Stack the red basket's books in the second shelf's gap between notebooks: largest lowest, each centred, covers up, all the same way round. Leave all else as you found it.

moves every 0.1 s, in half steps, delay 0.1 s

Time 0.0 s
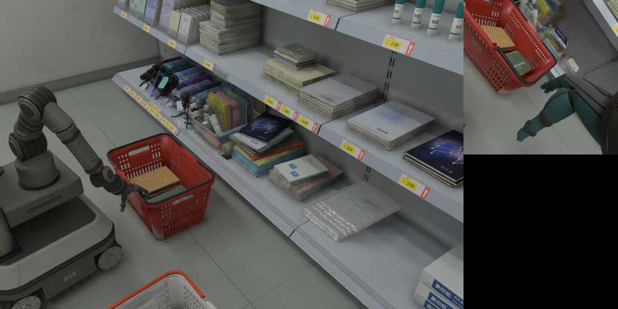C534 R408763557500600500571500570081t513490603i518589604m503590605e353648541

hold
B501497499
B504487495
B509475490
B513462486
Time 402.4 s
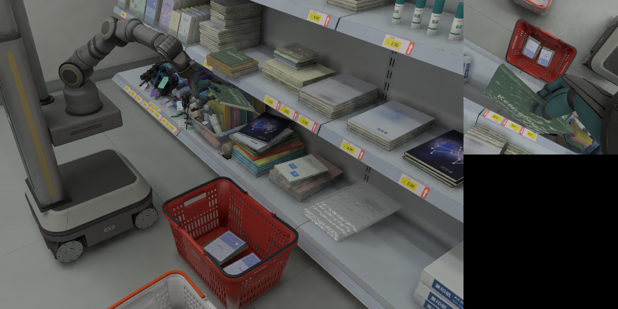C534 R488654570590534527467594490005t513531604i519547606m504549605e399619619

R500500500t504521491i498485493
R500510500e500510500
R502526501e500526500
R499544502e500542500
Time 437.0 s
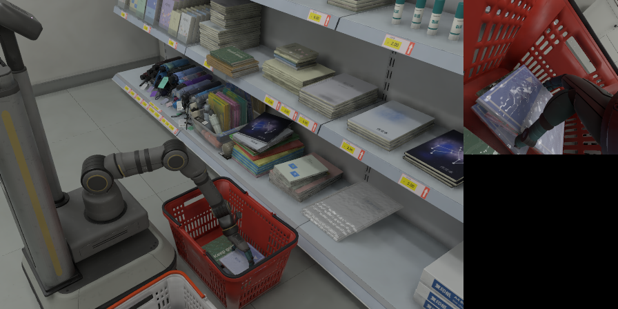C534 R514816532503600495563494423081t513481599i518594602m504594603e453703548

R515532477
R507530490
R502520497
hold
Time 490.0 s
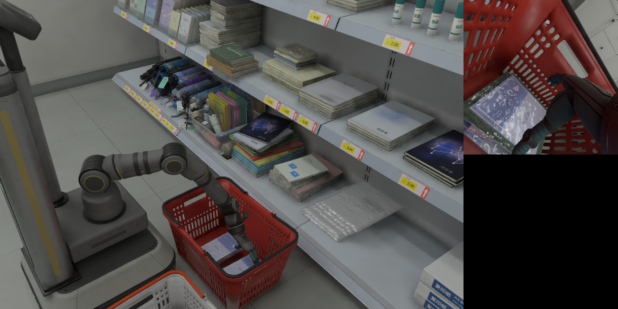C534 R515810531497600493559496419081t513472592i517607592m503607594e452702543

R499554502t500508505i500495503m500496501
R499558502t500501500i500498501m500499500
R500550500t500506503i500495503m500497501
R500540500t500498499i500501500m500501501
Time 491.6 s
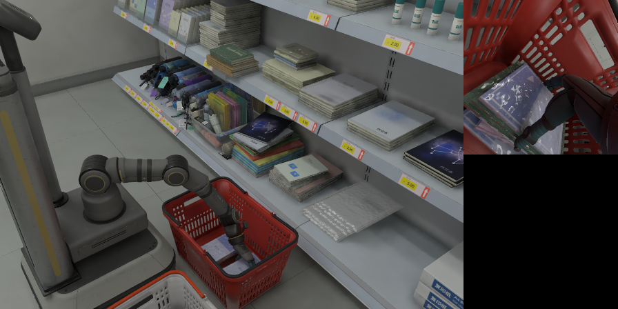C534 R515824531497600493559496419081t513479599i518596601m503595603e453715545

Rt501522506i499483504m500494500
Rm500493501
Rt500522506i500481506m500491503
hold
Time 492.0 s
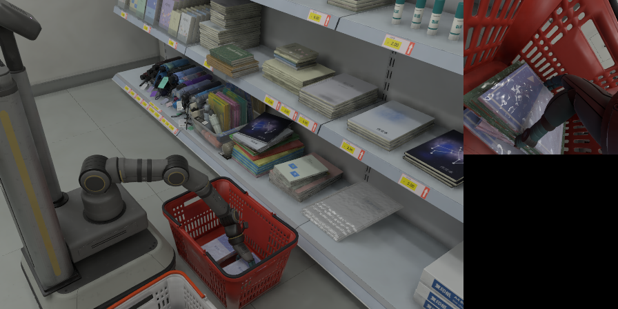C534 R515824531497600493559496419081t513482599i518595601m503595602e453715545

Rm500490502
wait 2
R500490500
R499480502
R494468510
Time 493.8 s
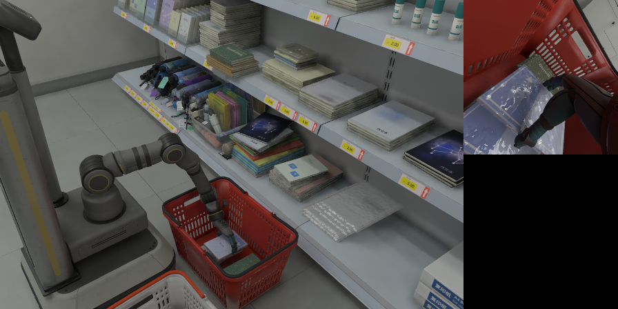C534 R492819562498600493562496422081t513482599i518595602m503595603e447703562

R482540524e496538517
R494540510e498538511
R498534503e500532504
Re501522503
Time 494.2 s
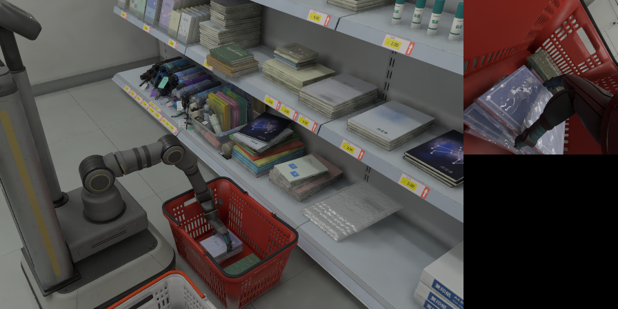C534 R490825565498600493562496422081t513481599i518594602m503594603e446709565

R500510500
hold
R500500500500498500500
Rt500524506i500483505m501492502
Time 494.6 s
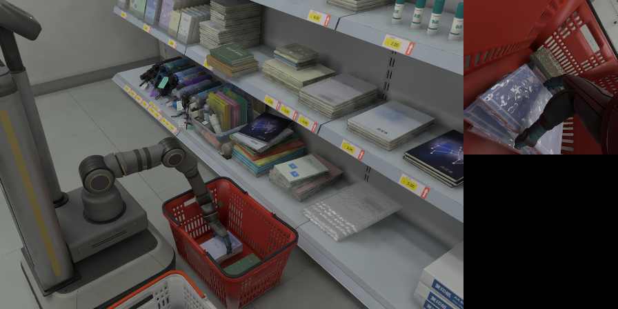C534 R490826565498600493562495422081t513481599i518595602m503594603e446710565

hold
Rt503519506i500487504m500494501
Rt499505502i500495502m500497500
Rt500499500i499500500m500500499
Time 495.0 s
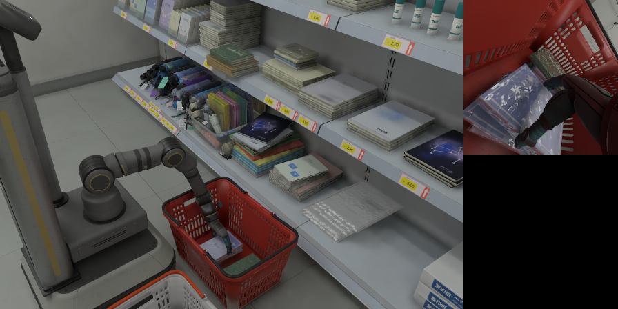C534 R490826565498600493563495422081t514481599i518595601m503595603e446710565

Rt499498499i500501499m500501499
R500500500t499498499i500501499m500502499
Rt499498498i500502498m500502498
Rt503495496i500506495m500505496
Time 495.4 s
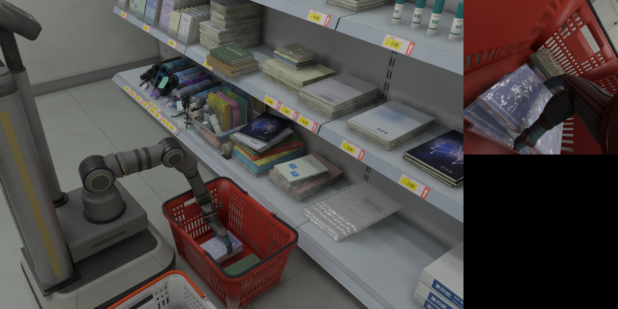C534 R490826565498600493563496422081t513479598i518597600m503597601e446710565

Rt499492492i500510492m500509493
Rt499495495i500508494
Rt499498498i500504497
R500498500t500501501m500502499
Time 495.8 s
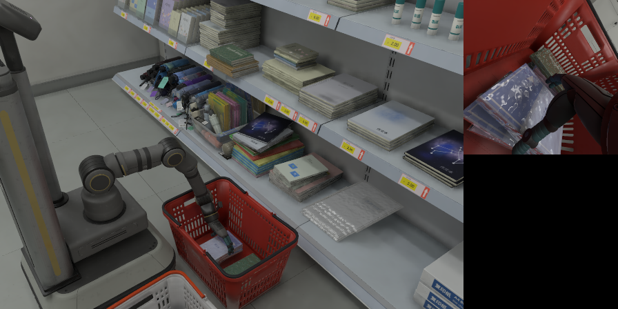C534 R490826565498600493563496422081t513471592i518606593m503605595e446710565

R500484500
R500468500
R500450500
R501440498
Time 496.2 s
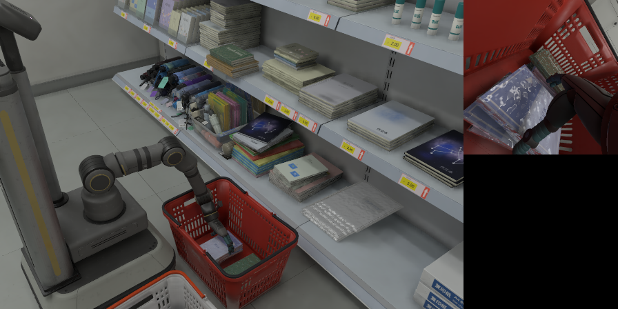C534 R490822565498600493563496422081t513473593i518606593m503607594e446706565

R501438498
R500444500
R498460499
hold
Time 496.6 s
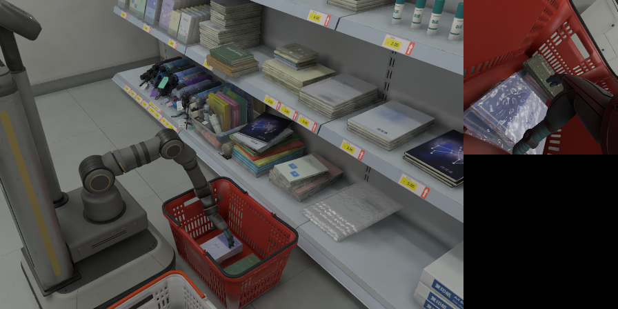C534 R490814565498600493563496422081t513473593i518606593m503607594e445698564

hold
R500498500
hold
hold
R500476500t500496497i500504497m500504497e502484489
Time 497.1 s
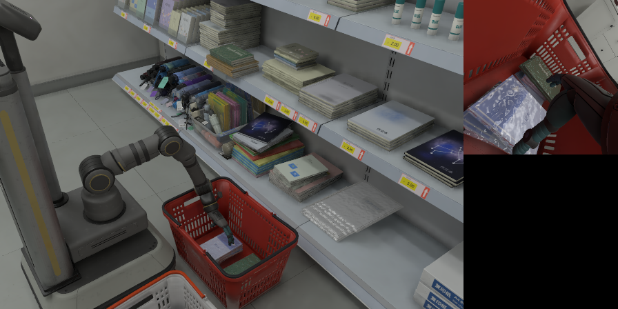C534 R490812565498600493563496422081t513473593i518606593m503607594e445697564

R500450500
R500416500t500497496
R500390500
R500366500
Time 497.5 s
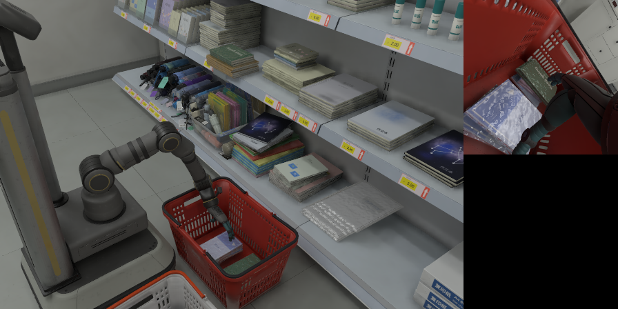C534 R490799565498600493563496422081t513469589i518610590m503610591e443688561

R500352500
R500352500e450398459
R500360500e450412459
R499382497
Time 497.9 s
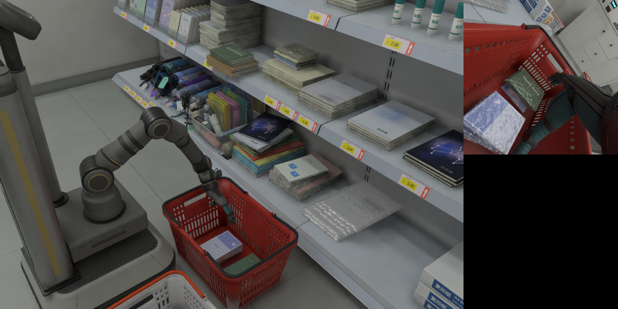C534 R490777565499600493563496422081t513469589i518610590m503611591e436671555

R498404499
R500438500
R500466500
hold
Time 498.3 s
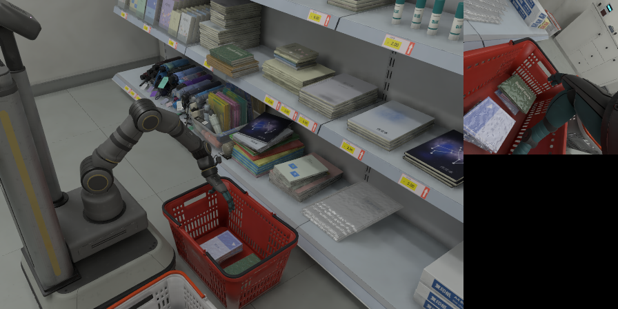C534 R490767565498600493563496422081t513469589i518610590m503611591e431665552

hold
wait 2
R501502498
R505506496499494502500
R514514490500482504500e502504501
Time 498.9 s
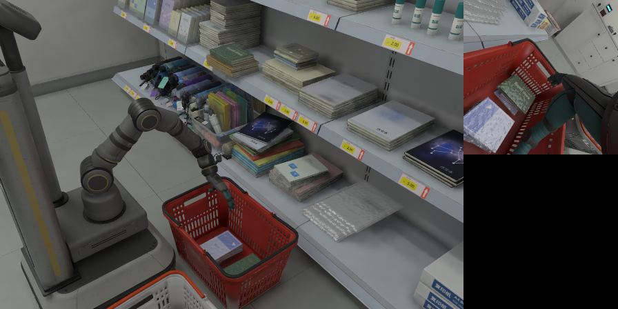C534 R490767565498600493564496423081t513469589i518610590m503611591e431664551

R524524482499468509500e501504506
R532532473500452512500e500504507
R538536463497436515500e501504510
R539538454495420516500e500504512
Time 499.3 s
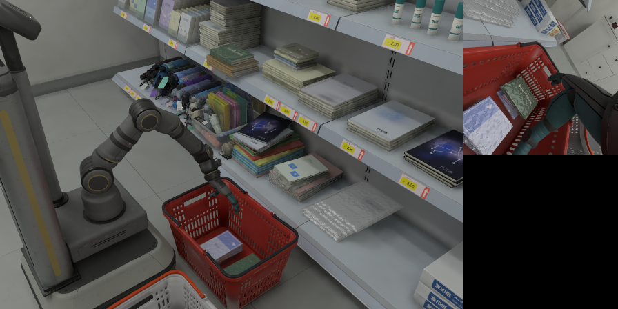C534 R494771561494599491579499439081t513469589i518610590m503611591e431665552

R537536446493408519500e499504513
R528528437490398520500e497502512
R518518431487390520500e496502514
R505506429487386520500e495500516
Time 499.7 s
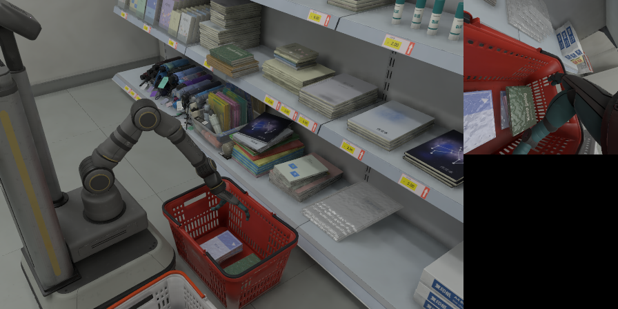C534 R500776552491598482599507487081t513469589i518610590m503611591e431666554

R490496430488386519500e493500515
R477484433489390517500e492500516
R469474437491396513500e491500513
R464466446495406508500e491498513
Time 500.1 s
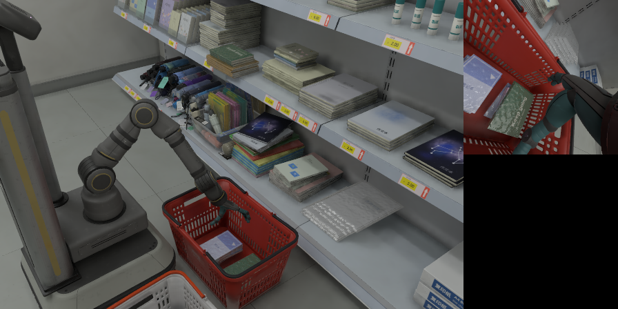C534 R497774539498595470584518551081t513469589i518610590m503611591e429666557

R460464455497418508500e491498511
R462464466500432504500e492498509
R467470474501448503500e493498507
R478478483502466501500e497498505
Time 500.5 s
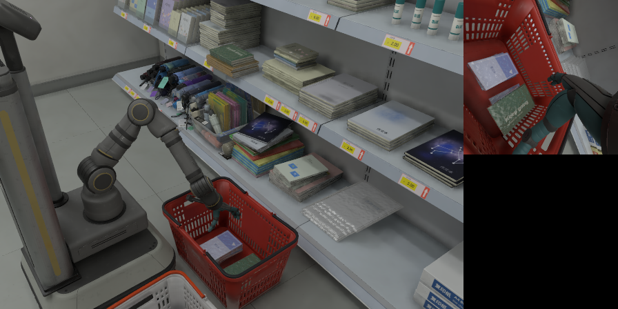C534 R492769534506595470562520576081t513469589i518610590m503611591e428665558

R487486491e498500503
hold
R498498499
R500500500500498500500
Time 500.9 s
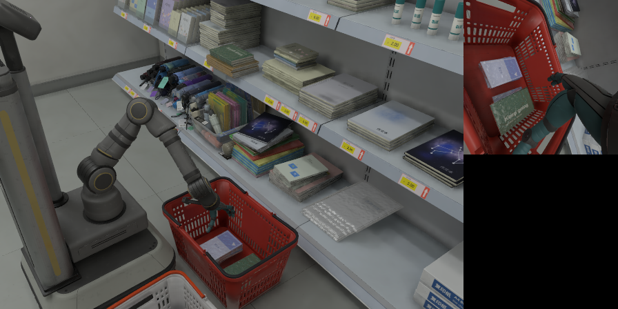C534 R490768533508595471556520581081t513469589i518610590m503611591e428665558

hold
hold
R506520506503504502500
R511542512508508503500
R516568520513514501500
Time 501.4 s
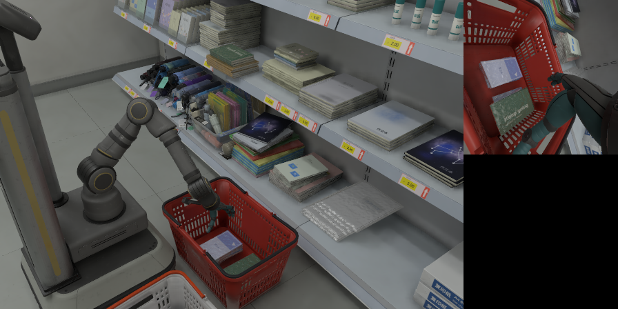C534 R491769533508596472556520581081t513469589i518610590m503611591e430667559

R522584526518516502500
R525600531521520501500
R527610532523522501500
R528616534523522501500
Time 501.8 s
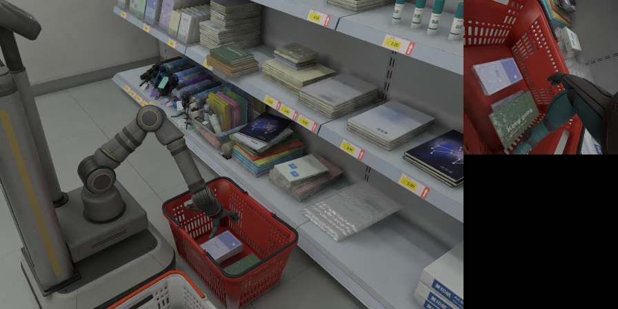C534 R495785538504598481564512576081t513469589i518610590m503611591e438677558

R528618534523522501500
R528614534523522501500e548596488
R525608531523522501500e541596488
R522594528519518500500
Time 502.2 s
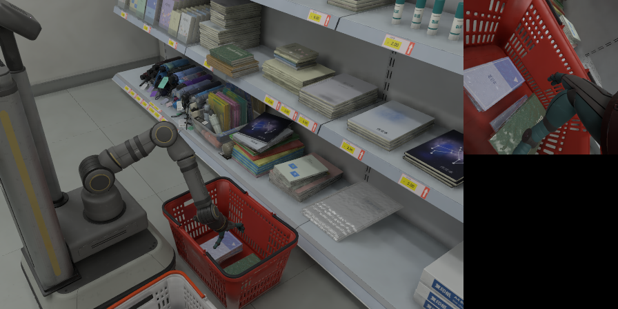C534 R498801543501600492571505570081t513469589i518610590m503611591e447692556

R518578524517516499500
R511550516
hold
hold
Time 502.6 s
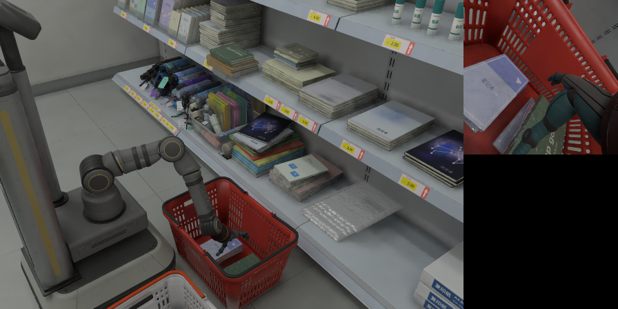C534 R501813547501600501577499564081t513469589i518610590m503611591e450701555

R502502501
hold
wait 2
Rt500502502i499497502m500494502
Rt500507507i497491508m500468506
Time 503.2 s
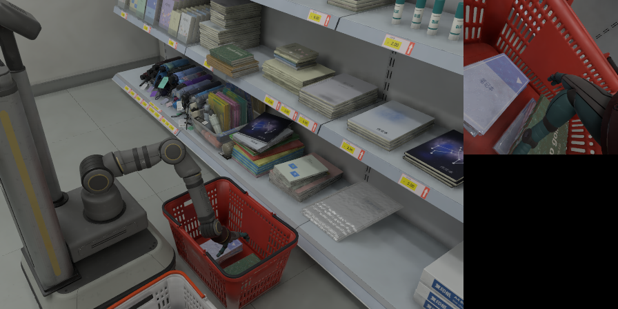C534 R501813547501600501577498564081t513469589i518610590m503610591e450701554

Rt500514512i496484512m501439492
Rt500517512i496482511m502438472
Rt501514508m501461466
Rt500508503
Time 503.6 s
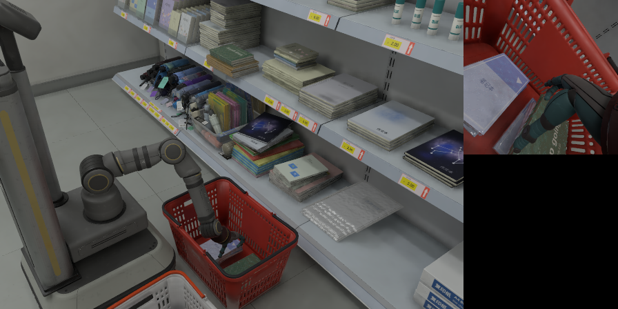C534 R501813547501600501577498564072t513484601i514593602m504544577e450701554

hold
hold
hold
hold
R500520500
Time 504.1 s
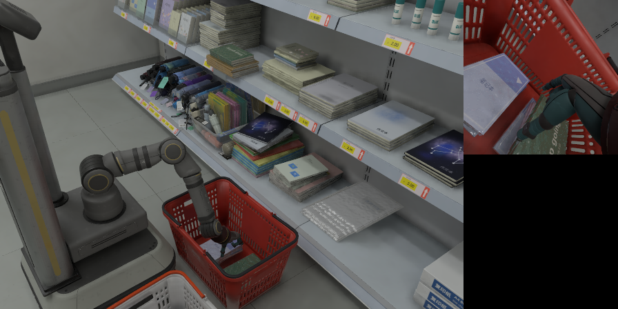C534 R501813547501600501577498564061t513489603i513589604m505537562e450701554

R500542500
R500564500
R500574500
R498572499502500501500
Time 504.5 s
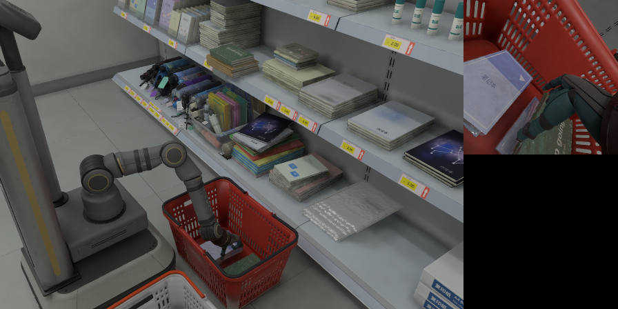C534 R501820547501600501577499564061t513489603i513589604m505537562e451708553

R497566501505500503500
R495558504506500506500
R495550508507500507500
R488534516
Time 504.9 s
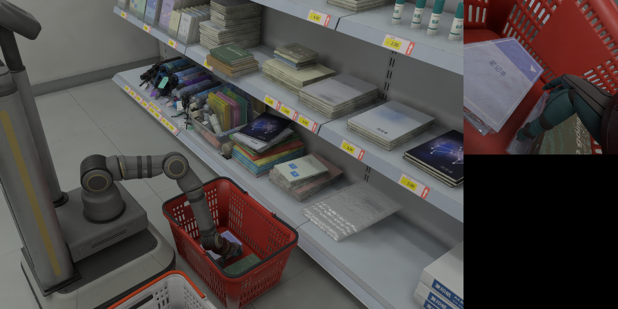C534 R501830548499600503577499564061t513489603i513589604m505537562e452717550

R483520522505502503500
R477508528503500502500
R476502530503500502500
R475500531503500502500
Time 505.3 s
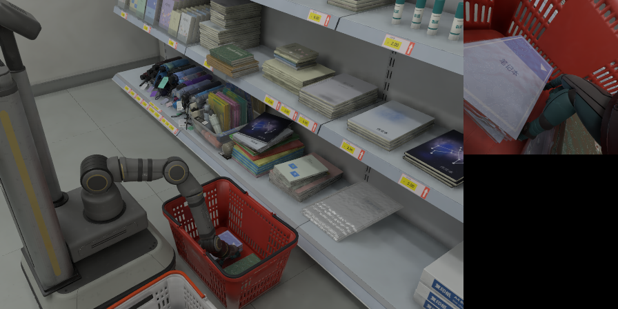C534 R498834551497600506577499563061t513489603i513589604m505537562e451718551

R476500530503500502500
R483500522503500502500
R491496513
R500480500500500500500i501499500
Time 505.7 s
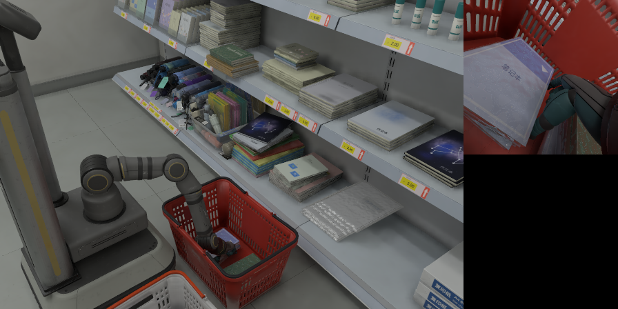C534 R495834556496600508577499563061t512489603i512589603m505537562e451717553

R508460491498500499500e500466507
R514440483495500497500t501501500
R518430476492500495500
R523416467486500489500i500501500
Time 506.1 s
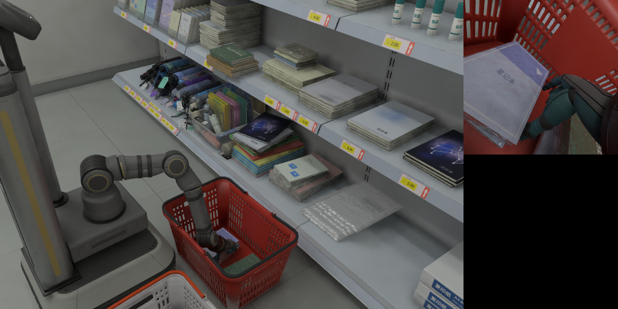C534 R496828554497600506577499563060t513490603i513588604m505537562e451711554

R534410455479500484500t500499500
R550424433478500483500e494450501
R566448409479500484500e504484483
R578472393484500488500e512514463
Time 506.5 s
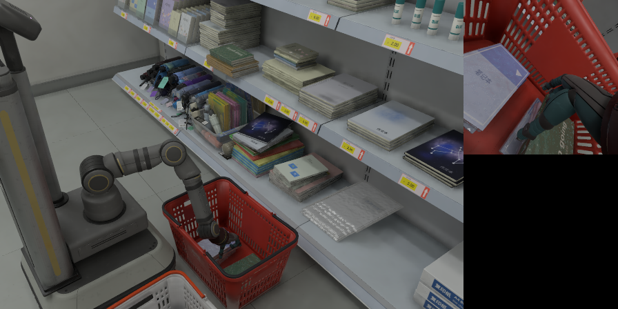C534 R502815546505600496577499563061t513489603i513589604m505537562e450702554

R583484385488500490500
R582490387489500491500
R577494390488500492500
R567496403490500494500
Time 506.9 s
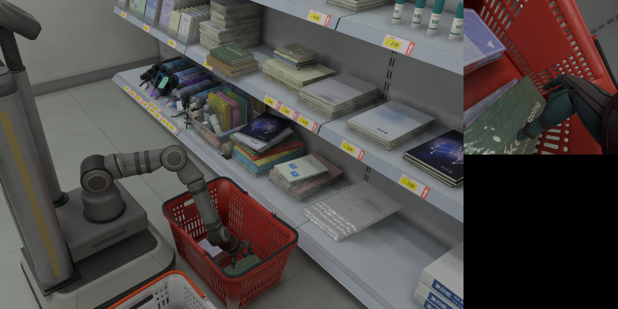C534 R515812528510599489577499564061t513489603i513589604m505537562e453708545

R555496421492500495500
R536496447494500494500
R520498472
hold
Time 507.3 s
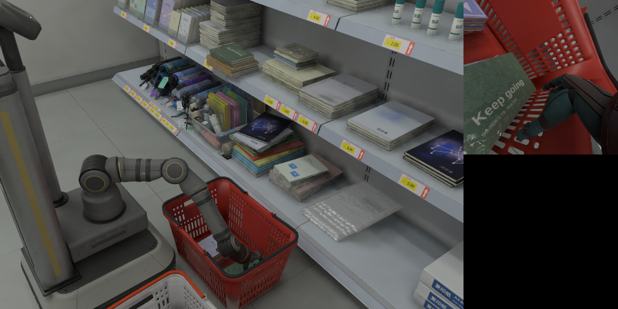C534 R524812516513598485577499564061t513489603i513589604m505537562e454712538

hold
hold
hold
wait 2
R501518498
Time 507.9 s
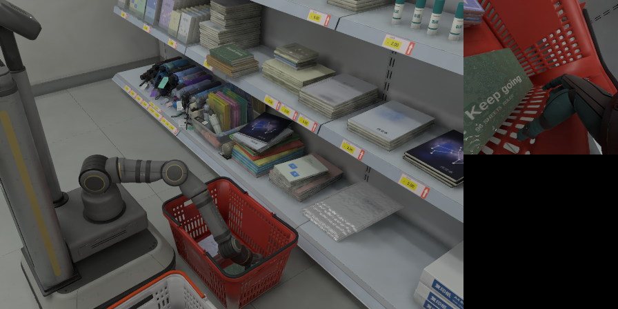C534 R524812516514598485577499564061t513489603i513589604m505537562e454713538

R503538495
R504558493
R507562493
R503558495
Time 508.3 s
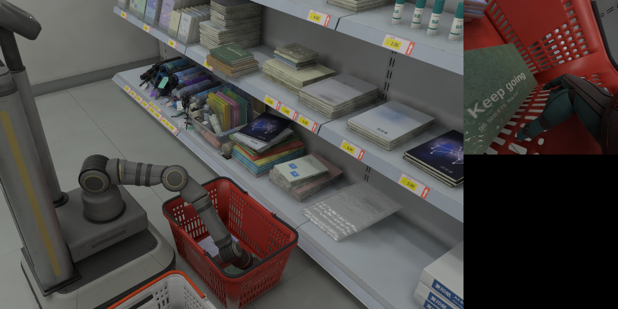C534 R525819515514598485577499564061t513489603i513589604m505537562e453719535

R500548500
R492532509
R485516519
R480506528
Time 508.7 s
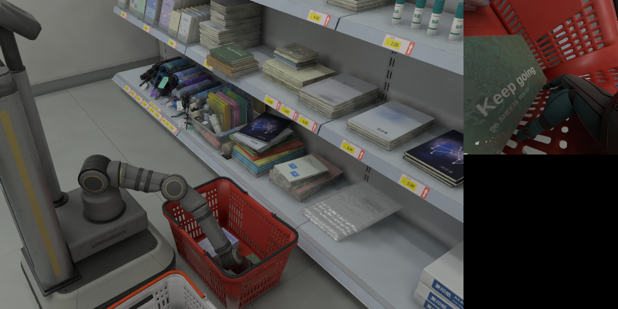C534 R524825516514598485577499564061t513489603i513589603m505537562e452724534

R477502533
R475500531
R476496530i500499500
R483484522
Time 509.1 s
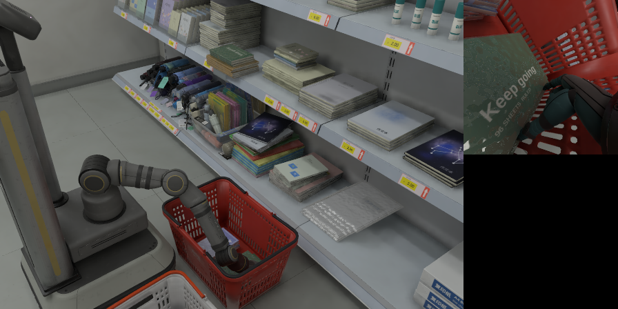C534 R520825521514598485577499564061t513489603i513589604m505537562e453721538

R492470512
R498460503i500501500
R501456498
R501468498
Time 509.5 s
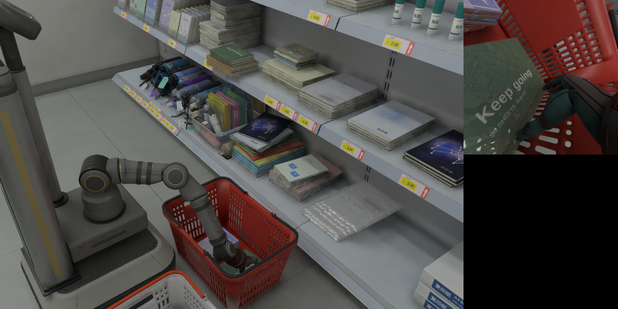C534 R520820522514598485577499564061t513489603i513589603m505537562e453715540

hold
R501492498
hold
hold
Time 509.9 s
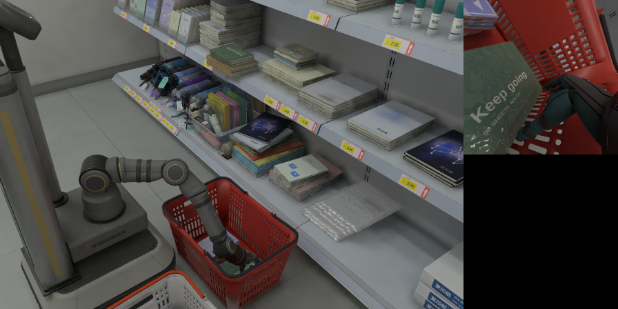C534 R520818521514598485577499564061t513489603i513589604m505537562e453713541

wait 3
Ri501500500m500500507
Ri503500500m499506523
Ri504500500m499529538
Ri504500501m498548534
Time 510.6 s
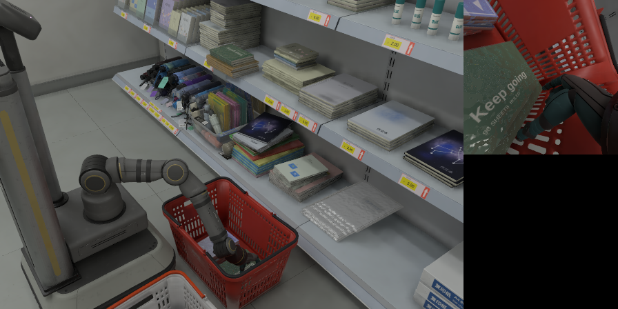C534 R520818521514598485577499564065t513489603i515589604m504544587e453713541

Rm500539519
Rm501525503
Rm500512499
hold
